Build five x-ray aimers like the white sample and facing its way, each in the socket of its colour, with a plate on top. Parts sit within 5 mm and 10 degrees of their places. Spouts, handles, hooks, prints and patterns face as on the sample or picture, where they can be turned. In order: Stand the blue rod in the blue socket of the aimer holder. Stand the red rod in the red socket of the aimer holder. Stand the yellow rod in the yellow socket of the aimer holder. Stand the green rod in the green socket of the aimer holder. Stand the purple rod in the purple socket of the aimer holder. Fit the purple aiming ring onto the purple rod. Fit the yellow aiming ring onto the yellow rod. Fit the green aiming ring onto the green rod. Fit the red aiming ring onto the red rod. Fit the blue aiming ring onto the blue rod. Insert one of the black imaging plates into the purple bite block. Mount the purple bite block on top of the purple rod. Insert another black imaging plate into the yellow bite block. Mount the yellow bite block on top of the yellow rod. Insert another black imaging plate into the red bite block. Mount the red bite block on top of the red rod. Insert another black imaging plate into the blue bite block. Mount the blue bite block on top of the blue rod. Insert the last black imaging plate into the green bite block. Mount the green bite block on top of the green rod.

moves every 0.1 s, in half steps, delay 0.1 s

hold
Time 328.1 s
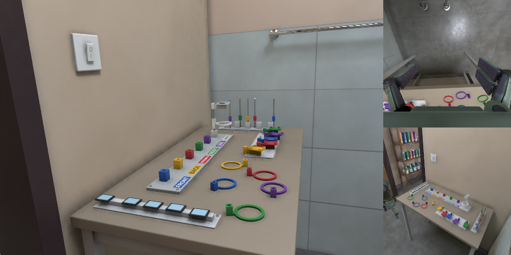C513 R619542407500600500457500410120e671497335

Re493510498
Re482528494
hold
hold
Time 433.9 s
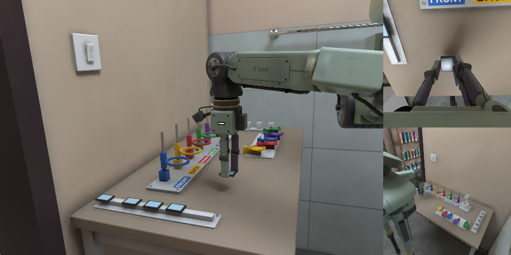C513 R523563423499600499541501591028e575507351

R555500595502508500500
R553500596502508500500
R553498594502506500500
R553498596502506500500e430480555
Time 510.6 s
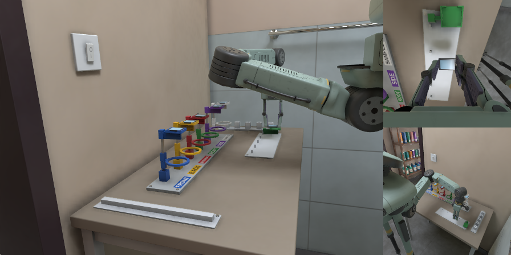C513 R579560528500600499596500473037e527502455

R535506590
R526508570
R516508547
R509508529
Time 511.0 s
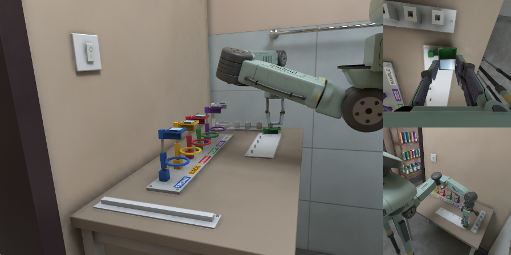C513 R585562544500600499596500473037e533503470

R505508511
R500506502
hold
hold
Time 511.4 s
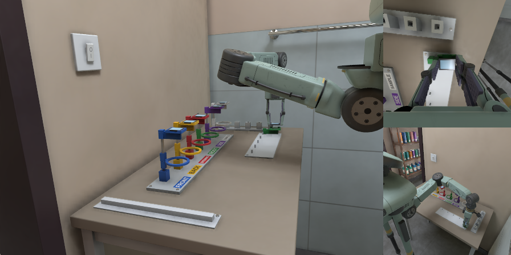C513 R586563545500600500596500473037e534503471

hold
R500510500500498500500
R500516500
R500516498
R500508498
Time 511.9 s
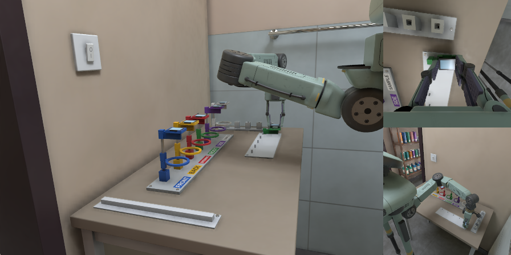C513 R586565545500600500596500473037e533504471

R498502499
hold
R500500500
hold
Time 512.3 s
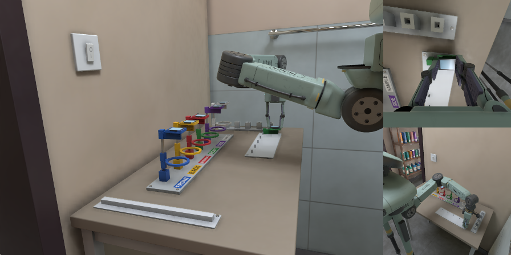C513 R586566545500600500596500473037e533505471

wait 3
R500500500500500500510
R500500500500500500506
hold
hold
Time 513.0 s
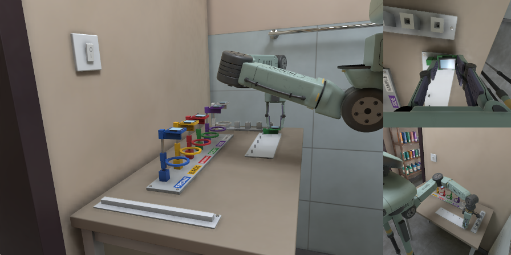C513 R586566545500600500596500473048e533505471

R500498500
R500492500
R500492500
R500496500
